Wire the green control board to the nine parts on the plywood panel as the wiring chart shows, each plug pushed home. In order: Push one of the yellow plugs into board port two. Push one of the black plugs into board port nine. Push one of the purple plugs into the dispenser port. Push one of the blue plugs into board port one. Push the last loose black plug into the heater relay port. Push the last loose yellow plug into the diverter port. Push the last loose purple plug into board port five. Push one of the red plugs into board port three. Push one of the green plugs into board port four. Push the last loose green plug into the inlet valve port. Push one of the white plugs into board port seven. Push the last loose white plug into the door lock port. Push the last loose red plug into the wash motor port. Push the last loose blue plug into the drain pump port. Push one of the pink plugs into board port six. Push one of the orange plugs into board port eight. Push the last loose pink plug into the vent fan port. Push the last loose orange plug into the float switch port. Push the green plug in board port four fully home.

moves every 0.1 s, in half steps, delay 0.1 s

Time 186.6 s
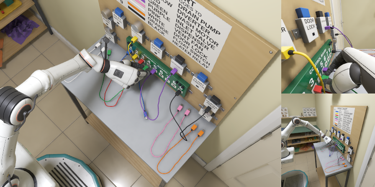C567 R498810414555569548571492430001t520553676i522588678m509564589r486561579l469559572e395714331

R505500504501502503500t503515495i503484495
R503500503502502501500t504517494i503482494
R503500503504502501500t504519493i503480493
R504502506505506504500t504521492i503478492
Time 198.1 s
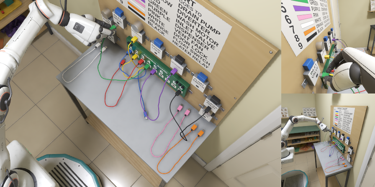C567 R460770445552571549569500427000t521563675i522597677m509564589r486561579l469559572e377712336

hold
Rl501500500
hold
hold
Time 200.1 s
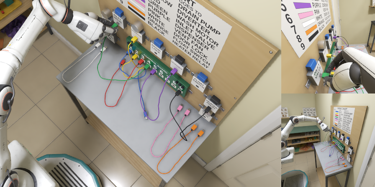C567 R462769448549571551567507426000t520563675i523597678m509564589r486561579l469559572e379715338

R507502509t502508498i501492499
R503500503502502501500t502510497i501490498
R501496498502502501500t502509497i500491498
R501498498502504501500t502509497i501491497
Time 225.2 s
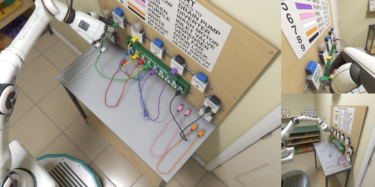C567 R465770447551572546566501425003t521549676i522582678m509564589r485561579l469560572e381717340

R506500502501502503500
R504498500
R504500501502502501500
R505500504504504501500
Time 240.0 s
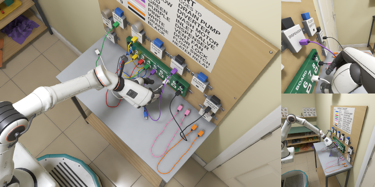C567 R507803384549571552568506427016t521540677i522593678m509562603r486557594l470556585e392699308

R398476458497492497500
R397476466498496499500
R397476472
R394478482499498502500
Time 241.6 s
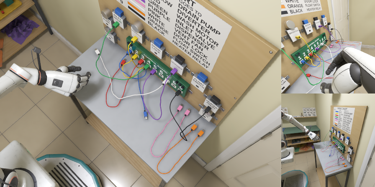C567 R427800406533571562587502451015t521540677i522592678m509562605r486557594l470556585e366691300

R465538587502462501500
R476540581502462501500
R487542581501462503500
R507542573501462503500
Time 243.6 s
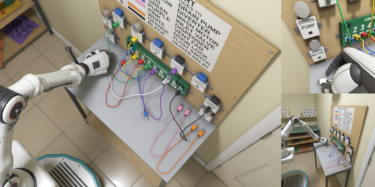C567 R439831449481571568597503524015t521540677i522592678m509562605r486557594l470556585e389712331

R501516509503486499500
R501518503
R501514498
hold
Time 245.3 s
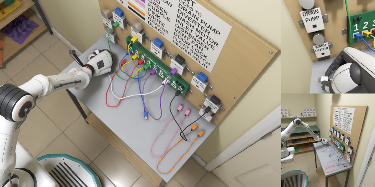C567 R439836451474570566594501535005t522547677i522583679m509562605r486557594l470556585e394716334

Rt501511497i502489496m500499495r500500496l501500496
Rt500509498i501491498r500500496
Rm500500495r500500496l501501496
Rm500500495r500500496l501501496
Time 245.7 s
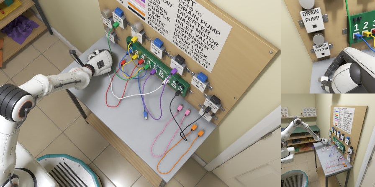C567 R439836451474570566594501535003t522547677i523582678m509561601r486557590l470556581e394716334

Rr500500496
Rm500500496r500501496l500501497
Rm500500496r500501496l500501497
hold
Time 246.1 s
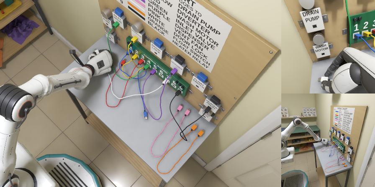C567 R439836451474570566594501535003t521547677i522582679m509562596r486557586l470557577e394716334

Rm500501496r499501497l500501497
hold
hold
R492478488500504500500t501510498i502491497m500501498r500502499
R482460480500508500500i502490497r500502499l500501499
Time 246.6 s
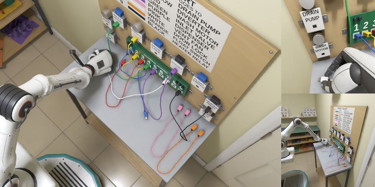C567 R439836451474570566594501535004t521547677i522582679m509563591r486558582l469558574e394716334

R475462480500514500500t501512497i502489496r500502498
R475480482500520500500t501514496i502487496m500500499r499502498
R473490481500522500500t501517495i502484495
R470490476500524500500t501519494i502483494
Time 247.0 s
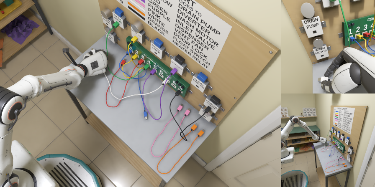C567 R434830447481570569597502525004t521547677i523581678m509564590r486560580l469560573e387710330

R471490474501528498500t502520494i503480493
R469490467498530499500t502521493
R469490458498534499500
R471490446500536500500
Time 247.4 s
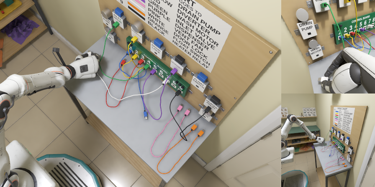C567 R428828441498570572600502502003t521548677i523581679m509564589r485561580l469560572e377706328

R475492435500536500500
R480492427498536499500
R486490424498536499500
R489488419498536499500
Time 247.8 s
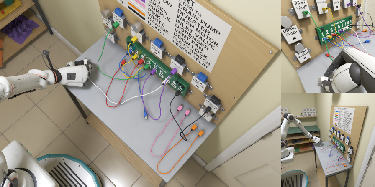C567 R424826428515570570597502478003t521548677i523581679m509564589r485561580l469560572e371703325

R500484415498536499500
R513478409500538500500
R525476405500538500500
R536472404498534499500
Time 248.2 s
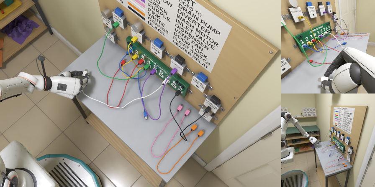C567 R425823409533570564588502452003t521548677i523581679m509564589r485561580l469560572e367699319

R544468403498532499500
R551464408498528499500
R559458415498524499500
R568450425500518500500
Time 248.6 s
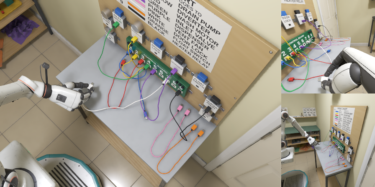C567 R434817389546570555575502434003t521548677i523581679m509564589r485561580l469560572e368694309

R576446434500512500500
R581442443498510499500
R584438457
R586434474499506497500
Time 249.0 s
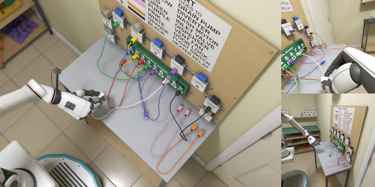C567 R450805374550570550569503427003t521548677i523581679m509564589r485561580l469560572e369690295

R587432496499506497500
R583432518
R582432537
R578436548
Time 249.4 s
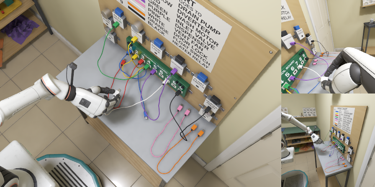C567 R469791373551571549567502426003t521548677i523581679m509564589r485561580l469560572e371690290

R576436554501502498500
R573438555
R574442559
R574450564
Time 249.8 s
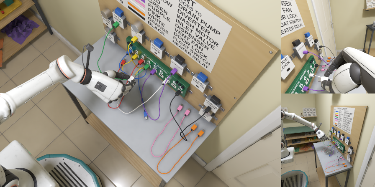C567 R485778385552571548566502425003t521548677i523581679m509564589r485561580l469560572e377692298

R567464567
R557476564
R544486548
R528492528
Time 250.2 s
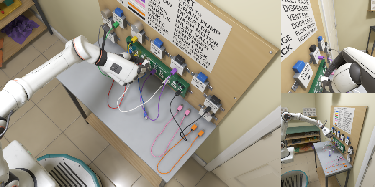C567 R500770400552571547566502425003t521548677i523581679m509564589r485561580l469560572e386698310

R512494509
Rt502519494i503481493m500500499
Rt501514496i502486495l500500499
R501498498t501510498i501490497
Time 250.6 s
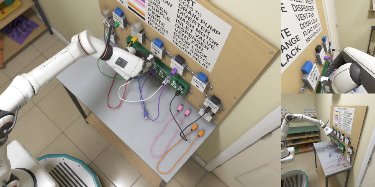C567 R504770404552571548566502425003t521548677i523581679m509564589r485561580l469560572e389700313

hold
Rt501511497l501500500
hold
hold
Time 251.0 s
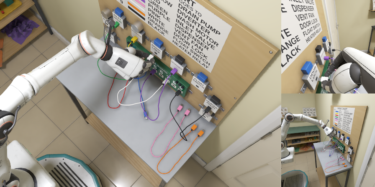C567 R504770404552570548566502425004t521547677i523582679m509564589r485561579l468560572e389700313

hold
hold
hold
hold
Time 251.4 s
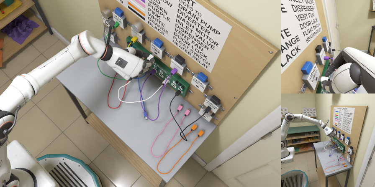C567 R504770404552570548566502425004t521547677i522582679m509564589r485561579l468560572e389700313

hold
hold
hold
hold
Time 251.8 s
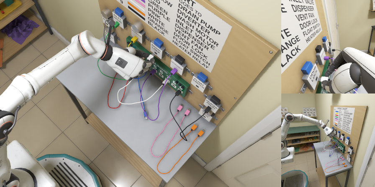C567 R504770404552570548566502425004t521547677i522582679m509564589r485561579l468560572e389700313

hold
hold
hold
hold
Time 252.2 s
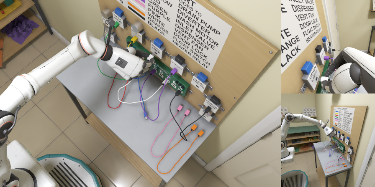C567 R504770404552570548566502425004t521547677i522582679m509564589r485561579l468560572e389700313

hold
hold
hold
hold
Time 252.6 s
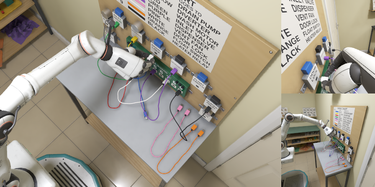C567 R504770404552570548566502425004t521547677i522582679m509564589r485561579l468560572e389700313

hold
hold
R503496499502510507500t501513497i502487496
R504494500503516514500
R503498503502512511500t501514496i503486495
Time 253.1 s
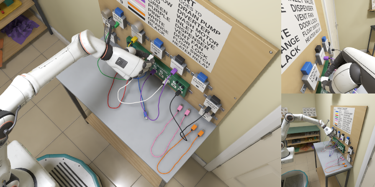C567 R504769404553571547564504423004t521547677i522582679m509564589r485561579l468560572e389701314

R504498501t501517495i503484495
R505500504t501520494i503481494
R509496505t501518494i502484494
R505498504t501513496i501487496
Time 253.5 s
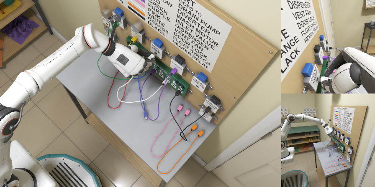C567 R505769405551573545559508420003t520548677i523581679m509564589r485561579l468560572e392704318

Rt502513496
hold
R501498498
hold
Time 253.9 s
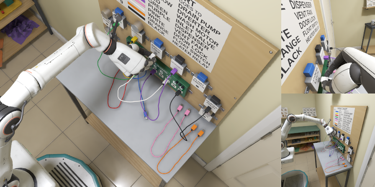C567 R506769406551573545559507420004t520548677i522581679m509564588r485561579l468560572e392704318

hold
hold
R505498504
R511498511501502503500
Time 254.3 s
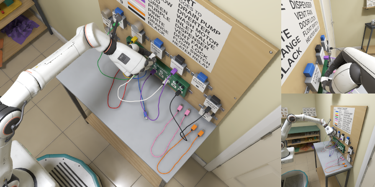C567 R506769406551573545560507420004t520548677i522582679m509564588r485561579l468560572e392704318

R509500510t502515496i503484495
R505500504501504503500t504517495i503482493
R504500506503506503500t505519494i504479492
R507502509505508504500t505522493i504477491
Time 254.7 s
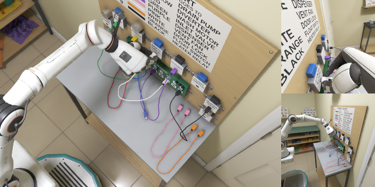C567 R507769407551574544557509419003t519548677i523581679m509564588r485561579l468560572e394706320

R507504511507510505500t506524492i504475490
R508504514507510505500t507525492i504474490
R509504516504508501500
R508504514502506501500t508524492
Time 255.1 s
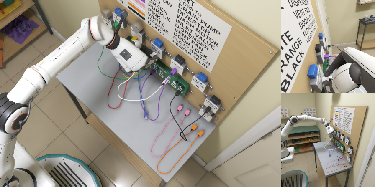C567 R508769409552574543550514415002t517550676i522582679m509564589r485561579l468560572e396709324

Rt507524492
hold
hold
R502500501t506517495i504480493
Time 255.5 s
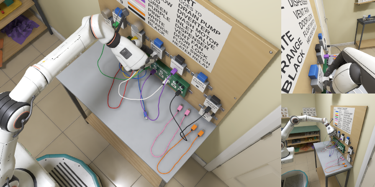C567 R508769409552574542549514414001t516551676i522582679m509564589r485561579l468560572e396710325

R498498495500500500500t502506499i501493498
R498496495t500499500i500501500l500500501
R495494496i499502500l500500501
R488486487t500499500i499502500l501500500
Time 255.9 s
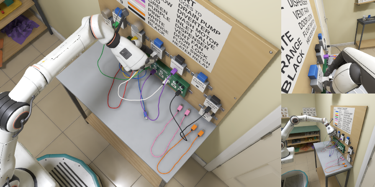C567 R508769409552574542549514414005t516549676i523585679m509564589r485561579l468560572e396709324

R477478476501498498500t500498500i499501500l501500500
R458480469498488495500t501494500i499506499m500499502r500499502l501499501
R442490466495478492500t503491500i499509499m500500503r500500505l501497506
R432498466495472490500t504494500i499507499m500498510r500499506l501498505
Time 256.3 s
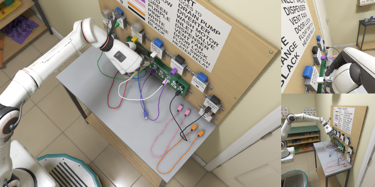C567 R499766403551573546557511419012t517544676i522590679m510563590r485560582l469558574e388700314

R422502473495470490500m500499506r501495507l501498508
R410504494495476492500m499499510r501497507l501500505
R404506522496484494500t501500501i500499500m499500507r500498506l500500504
R404508545m499500507r500501505l500500502
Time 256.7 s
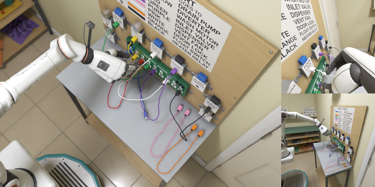C567 R480767403547570553572503431016t520540676i521594678m509561601r486557590l469557582e377693302

R411508556t501500500r500500503l500499502
R411508563m500500503r500500502
R412508563l501499501
R414516564l501499501
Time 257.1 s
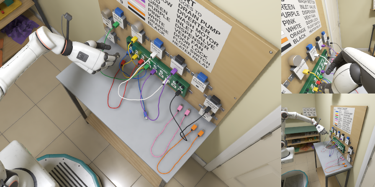C567 R463768414548570553572503431015t521541676i521593678m509561605r486557593l469556583e374694306

R418526566
R424542566502498501500m499501500
R436556564
R445570561i500499499
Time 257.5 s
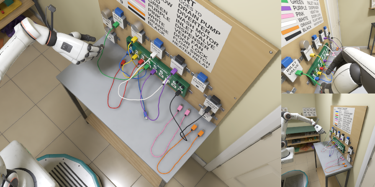C567 R443777430548570553572503431016t521541676i522593678m508562605r486557594l470555584e371700321

R455578558
R465586553i501499500
R479590545502496501500m499500500
R497596537502494501500
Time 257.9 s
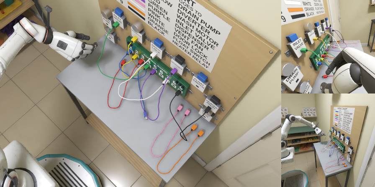C567 R436794441547571553572503431015t521541676i522592678m508562605r486557594l470555584e369708332

R516598527502492501500
R529602519500490500500m499500500
R539598510502490501500
R551582495502490501500i501500500m499500500
